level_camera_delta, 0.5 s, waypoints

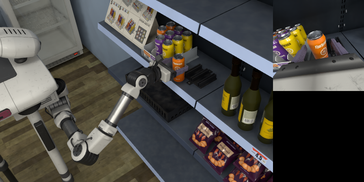R 99 804 1024, 79 17 59, 60 0 -80, 83. Base. Camera 1259, -7 68 73, 99 11 0

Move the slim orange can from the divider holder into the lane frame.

R500500500501501499460 B500500500
